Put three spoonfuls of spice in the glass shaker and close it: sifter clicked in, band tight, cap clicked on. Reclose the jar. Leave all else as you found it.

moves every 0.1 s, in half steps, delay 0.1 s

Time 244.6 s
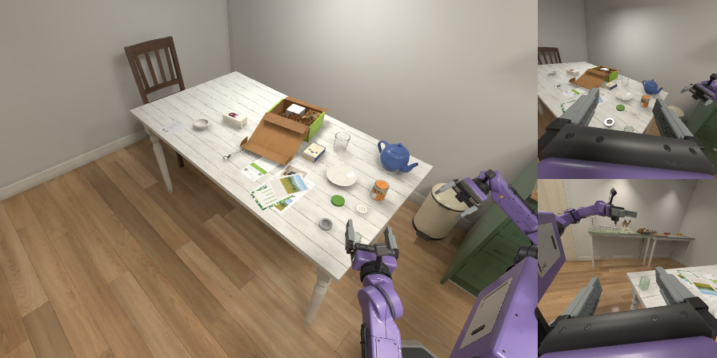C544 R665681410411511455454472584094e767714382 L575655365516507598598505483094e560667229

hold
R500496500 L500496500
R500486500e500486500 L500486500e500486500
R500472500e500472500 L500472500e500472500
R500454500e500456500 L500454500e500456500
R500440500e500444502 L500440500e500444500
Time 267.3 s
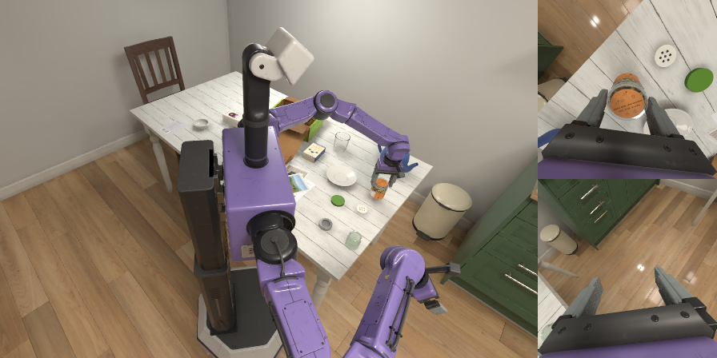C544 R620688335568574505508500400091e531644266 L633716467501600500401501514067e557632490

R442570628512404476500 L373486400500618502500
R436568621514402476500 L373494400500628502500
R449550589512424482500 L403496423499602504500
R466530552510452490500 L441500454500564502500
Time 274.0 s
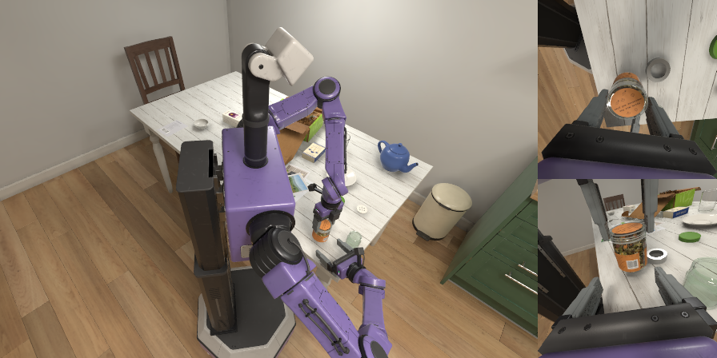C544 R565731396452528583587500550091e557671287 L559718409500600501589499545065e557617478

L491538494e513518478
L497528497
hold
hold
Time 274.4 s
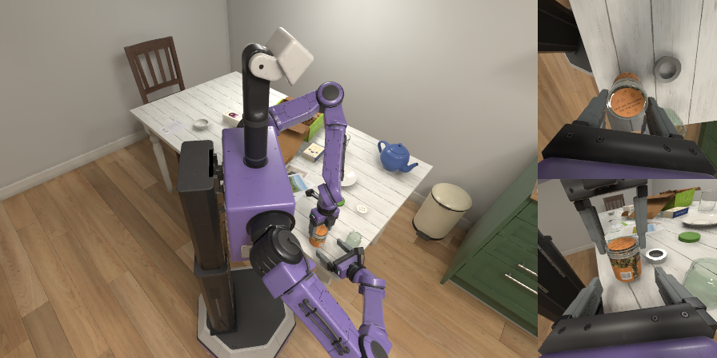C544 R565730396453528583587500549091e557671287 L558723408500600501590500543065e559619476

hold
R494504509
R489508522
R479514540
R472516553
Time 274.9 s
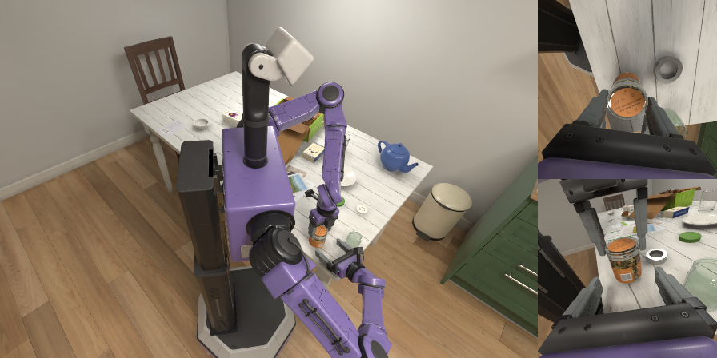C544 R564731397453528584587500549091e558672289 L558724408500600501590499543065e559619475

R466518560
R464518562
R467518554
R474514543
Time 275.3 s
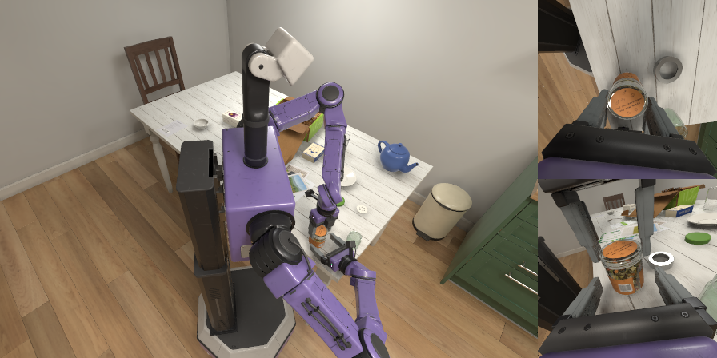C544 R559734406452528583587500550091e560676294 L558724408500600500590499543065e559619475

R484510527
R493504515500500500500
hold
hold
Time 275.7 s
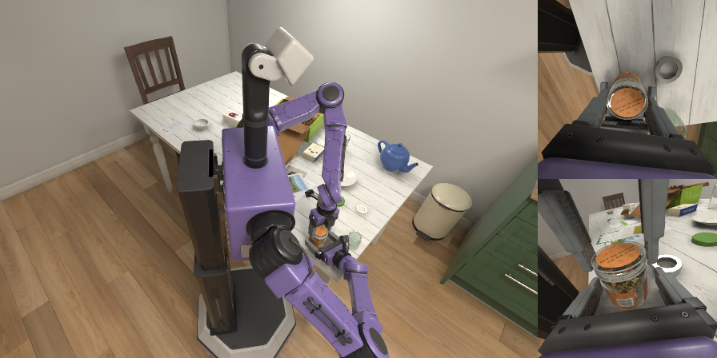C544 R557736411452528583587500550091e561678296 L558724408500600500590499543065e559619475

R500500500
R500500500500500500460
hold
hold
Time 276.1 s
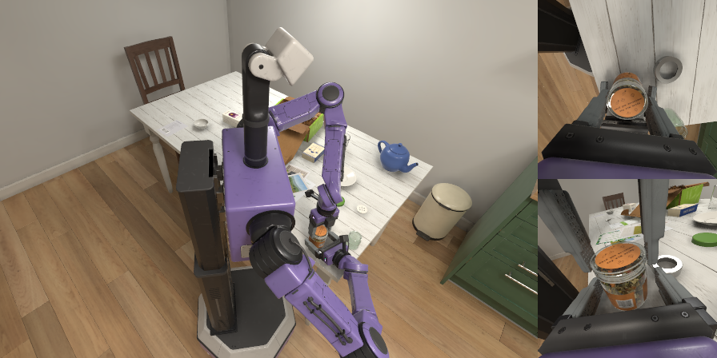C544 R556736411452528583587500550063e561678296 L559724408501600501590499543065e559619475

hold
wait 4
L498502500500470502500
L500500500498438502500
L500500500498398502500
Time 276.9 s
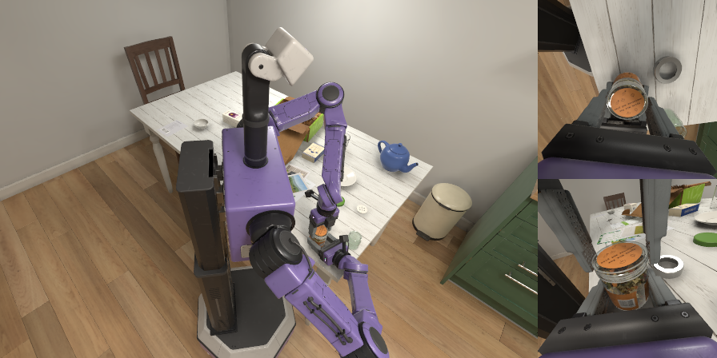C544 R556736411449528582585500553063e562678297 L558724408501600501587499549065e559619475

L502500502498368502500
L500500502500352502500
L500500500500348500500
L498500500500352500500
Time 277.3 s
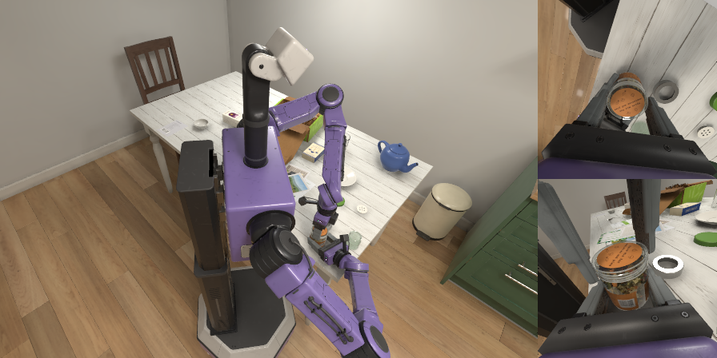C544 R557736411452528583587500550063e561678296 L559724408501600501533499594065e559622478

L498500500498354500500
L498500502498354500500
L498500502498354500500
L498500502498354500500
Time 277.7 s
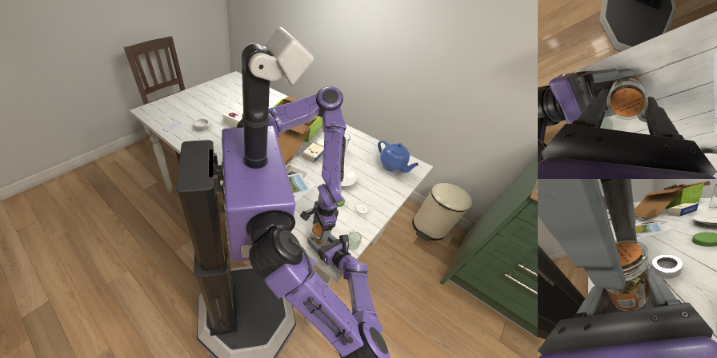C544 R557736411452528583587500550063e561678296 L559723408501600501457499590065e560626480

L498500502498354500500
L498500502498352500500
L498500502498352500500
L496500501498352500500e498544520
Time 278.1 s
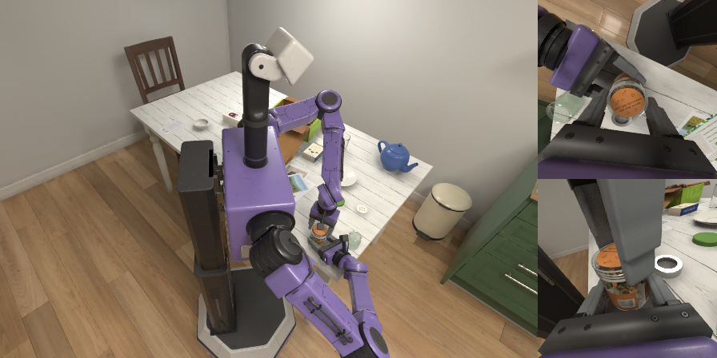C544 R557736411452528583587500550063e561678296 L559723408500600501406500534065e560631483

L496500499500354500500
L496500499500354500500
L496500499500354500500
L496500499498354500500
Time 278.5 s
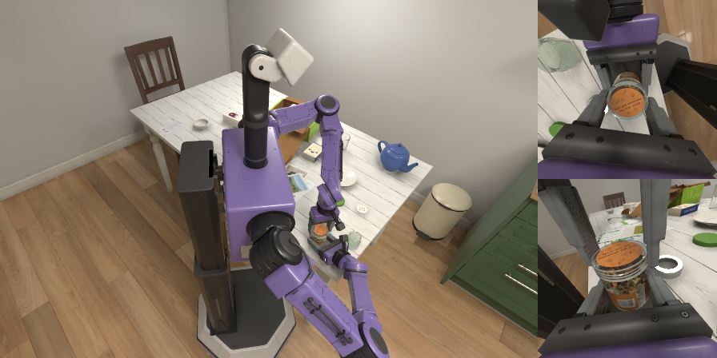C544 R556736411452528583587500550063e561678296 L558723408500600501409501458065e560638486

L496500499498354500500
L496500499500354500500
L498502500500352500500
L498502498500352500500e493554511
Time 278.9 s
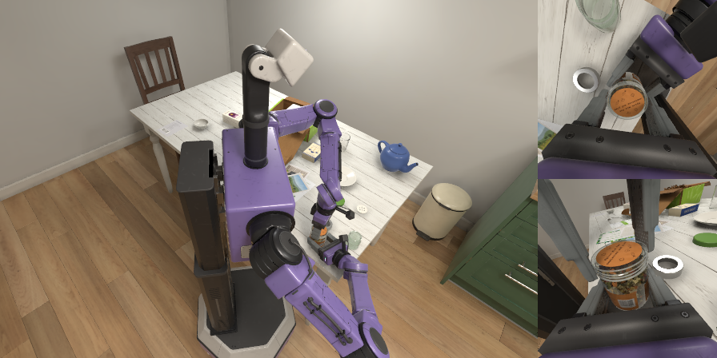C544 R556736411452528583587500550063e561678296 L558723408501600500465501406065e559644488

L498502498500352500500
L498502498500354500500
L498502498500354502500
L498502498500354502500
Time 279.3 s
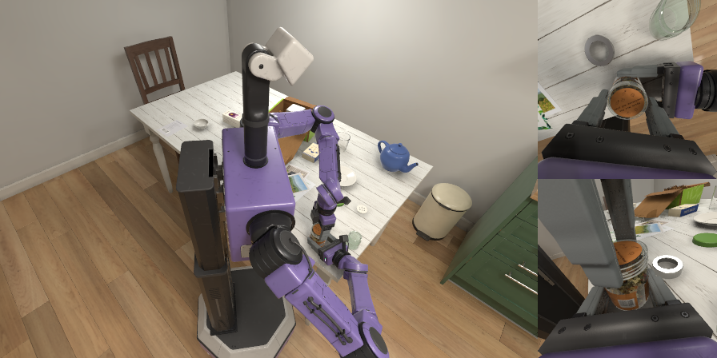C544 R556736411452528583587500550063e561678296 L558723408501600500541500409065e558652490

L498502498500354502500
L498502498500354500500
L498502498500354500500
L498502500500352500500
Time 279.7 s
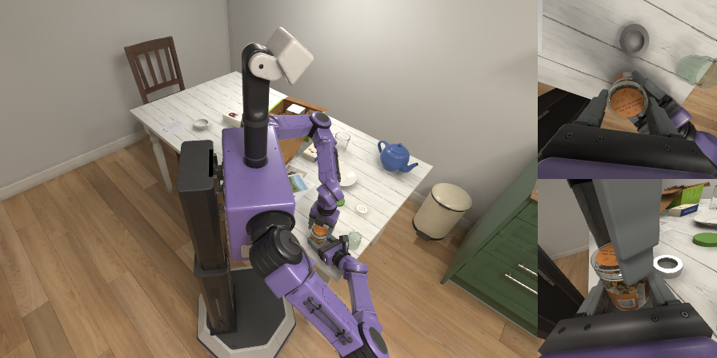C544 R556736411452528583587500550063e561678296 L558723408501600501593500464065e556659491

L498502500498356502500
L500502500498372502500e477562503
L498500500498396502500e471572500
L498498500500432502500e476562497
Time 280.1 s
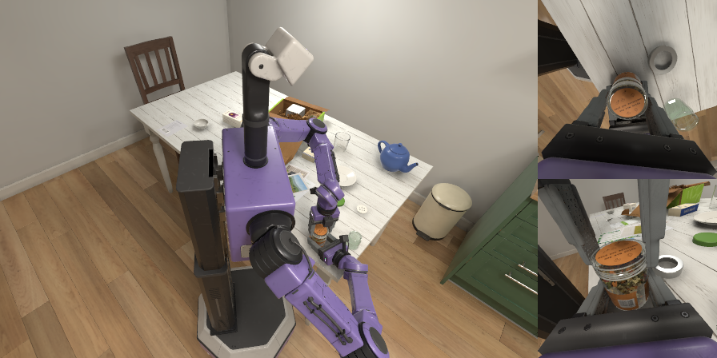C544 R556736411452528583587500550063e561678296 L559723408501600501594499533065e553668491

L498496498
L498494498
hold
hold
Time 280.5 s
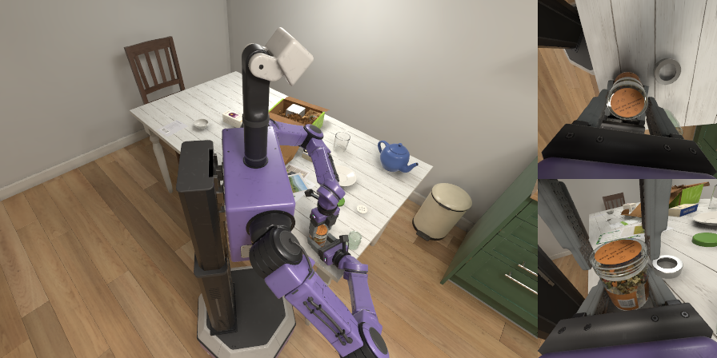C544 R557736411452528583587500550063e561678296 L559722408500600501588500548065e551673491

L498498500500500500500
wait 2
L500486500e496510499
L501468504500504500500e496508501
L503444521500518500500
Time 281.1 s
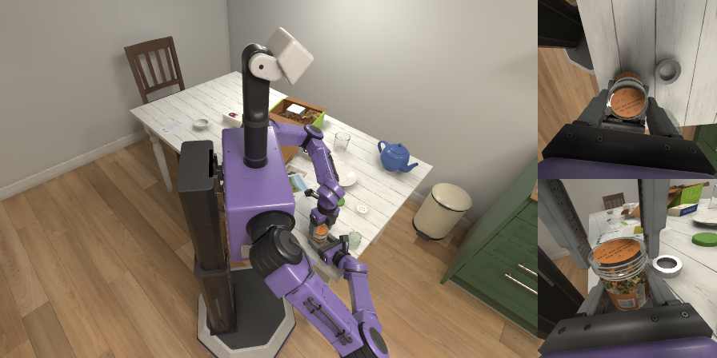C544 R557736411452528583587500550063e561678296 L559721408500600501588500548065e551674491

L506430546500538500500
L512442585500564500500
L516468618500586500500
L520500640500604500500
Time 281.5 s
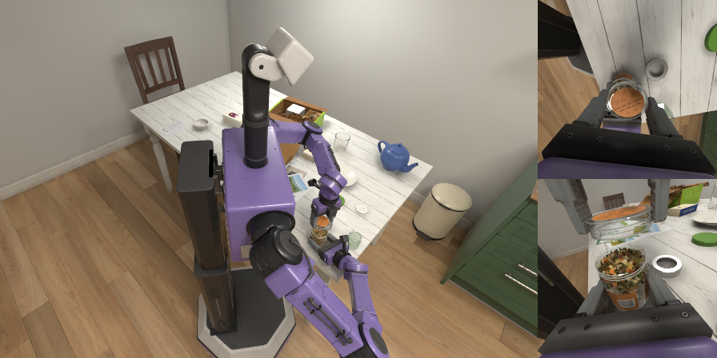C544 R557736411452528583587500550063e561678296 L560712415500600500596500529065e547667500

L522524650500614500500
L522542648502622500500
L521554644502622500500
L518570637502618500500
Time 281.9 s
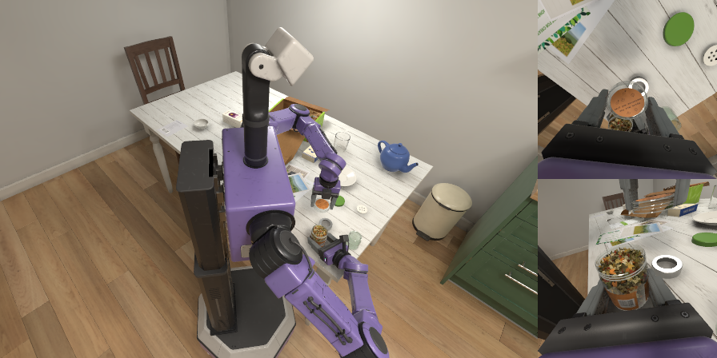C544 R557736411452528583587500550063e561678296 L563716438500600500595500469065e531658518

L517582625500608500500
L513590599500590500500
L509590570500568500500
L504578538500544500500
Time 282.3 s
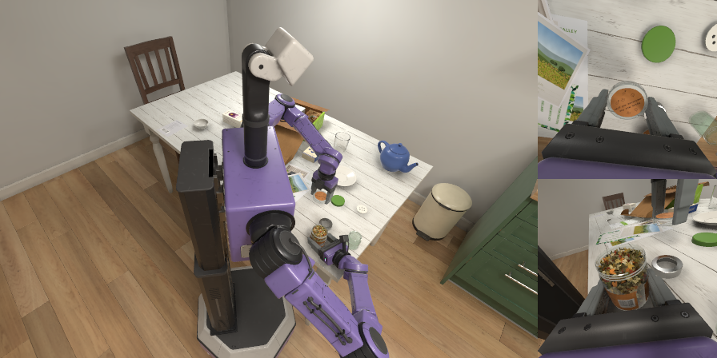C544 R557736411452528583587500550063e561678296 L566726455500600500568500427065e521656524

L502564519
L501548506500510498500
L500538502
L500524500
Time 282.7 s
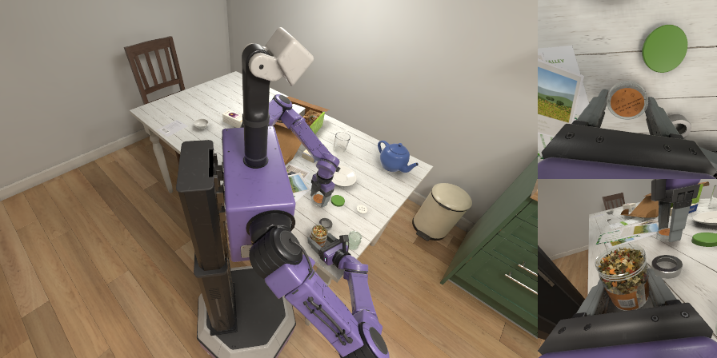C544 R557736411452528583587500550063e561678296 L566737460499600500553500415065e519658524

L500514500
hold
hold
hold
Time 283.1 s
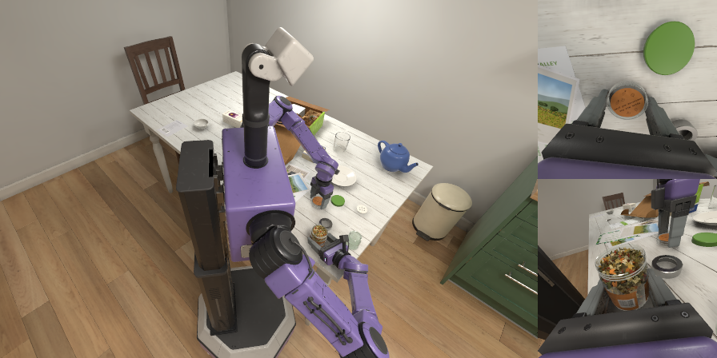C544 R557736411452528583587500550063e561678296 L566740460500600500552500415065e519659524

L498502500500500500518
hold
hold
hold
L500490500
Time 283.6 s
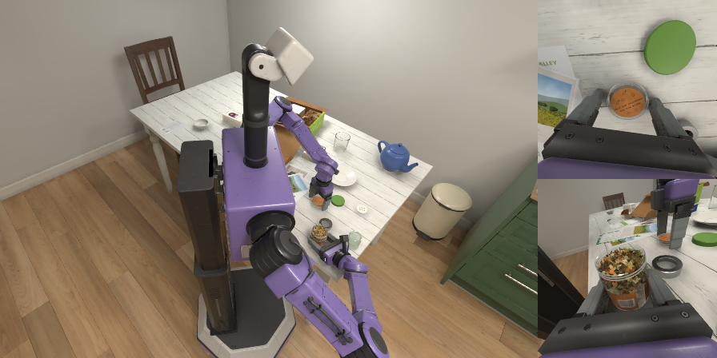C544 R557736411452528583587500550063e561678296 L566741460500600500552500415083e519659524

L500478500
L490462510500494502500
L469454528499482504500
L443456553499462506500
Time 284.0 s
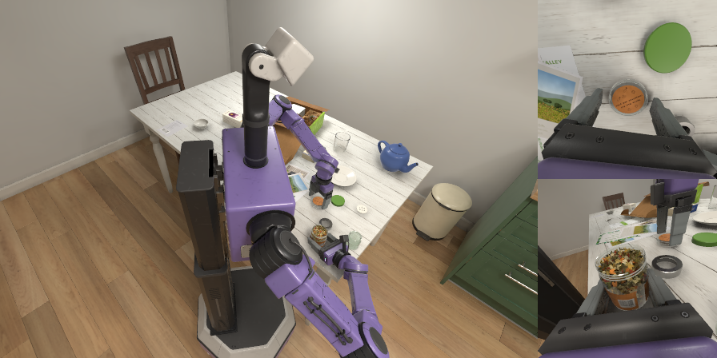C544 R557736411452528583587500550063e561678296 L565736461500600500554500416083e517657525

L415464575496442509500
L397476592495424513500
L385482599496408518500
L381488600498396520500
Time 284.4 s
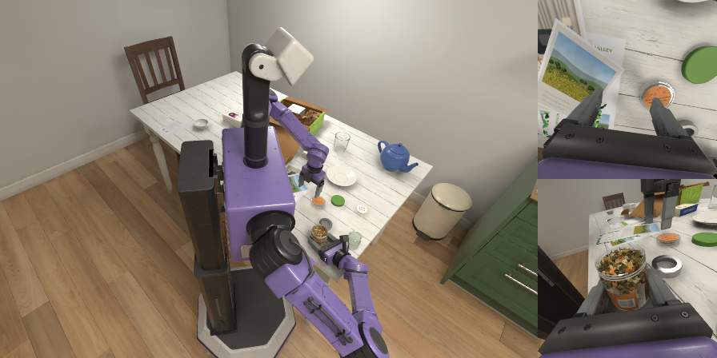C544 R557736411452528583587500550063e561678296 L551731474495600496580502440083e496650530

L379490602499386524500
L381492602502380527460e348442472
L381492602505374532460e363442463
L381492602509372535460
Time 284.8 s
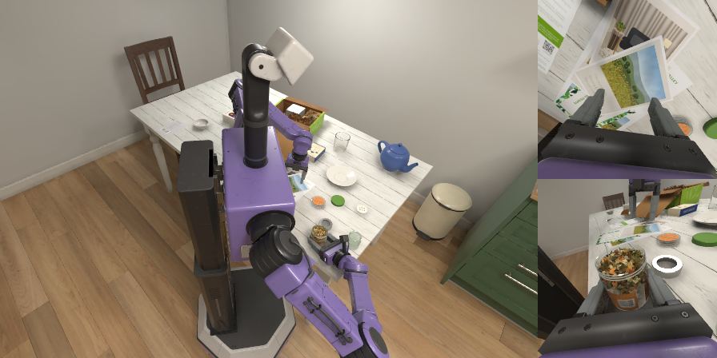C544 R557736411452528583587500550063e561678296 L535730487487599491599512489062e477643529

L381494602512370538484
L381494600516370538500
L383494601519370541500e421470451
L381494600521372544500e436472455
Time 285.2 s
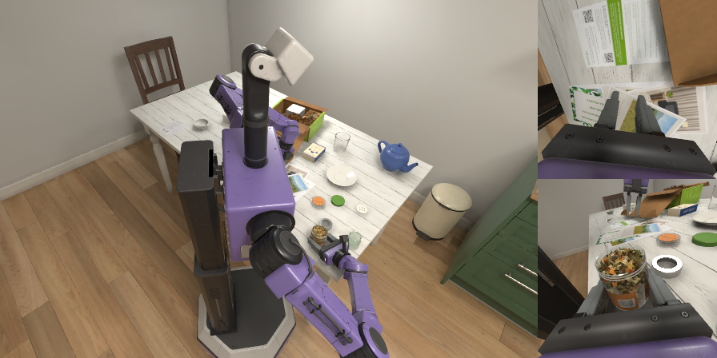C544 R557736411452528583587500550063e561678296 L517729503477596484580528554030e459636522

L381494602524374546500e451474462
L380494604526378547500e464478469
L380494604530384548500
L380496606531392546500
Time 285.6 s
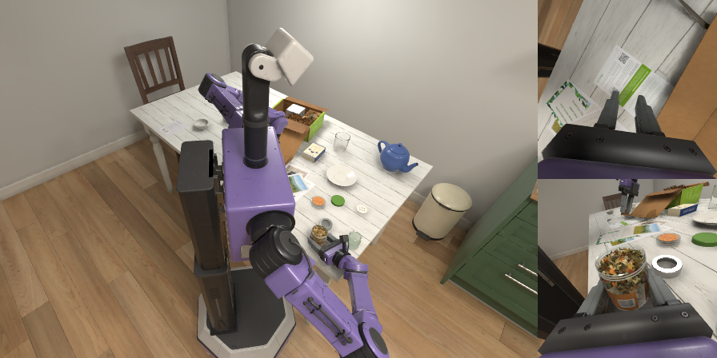C544 R557736411452528583587500550063e561678296 L497728521467591476513529595030e448631514

L380496606531400546500
L383496603530412542500
L388496598527424537500
L403496585522442530500
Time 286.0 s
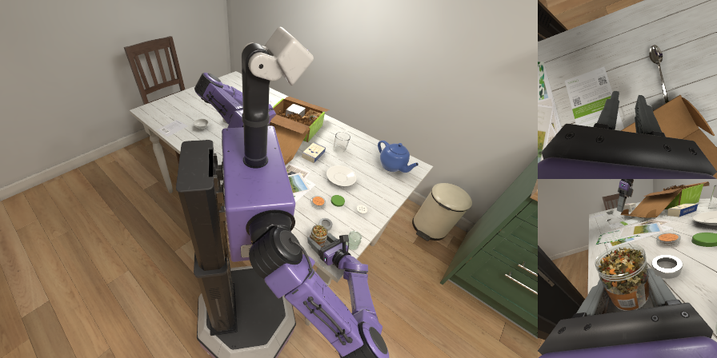C544 R557736411452528583587500550063e561678296 L479727537460587471460511591030e446630512

L426496565516458522500
L451498544511476515500
L474498525
L487500511503496505500
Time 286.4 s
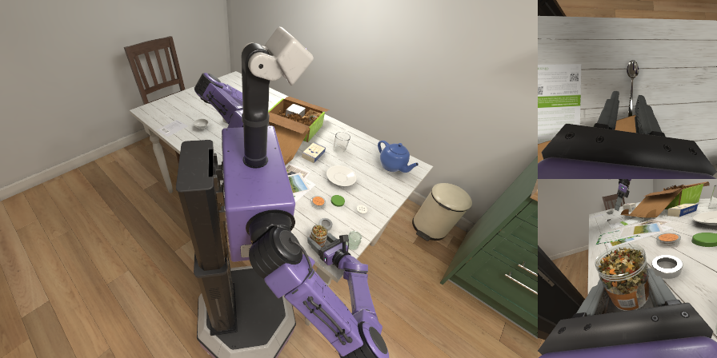C544 R557736411452528583587500550063e561678296 L470727545457585470443501582030e447631513

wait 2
L500500500
hold
L498506500500496500500e505496503
L494518499500490500500e505506505
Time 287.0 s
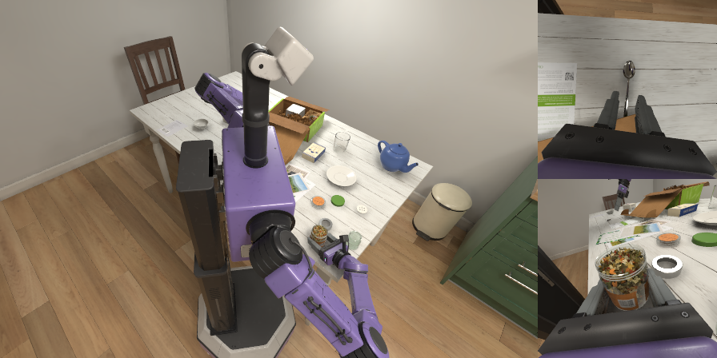C544 R557736411452528583587500550063e561678296 L469727546456585470443500582030e447631513

L488536497500486500500
L484552496500486500500
L485558495500488498500
L487556493
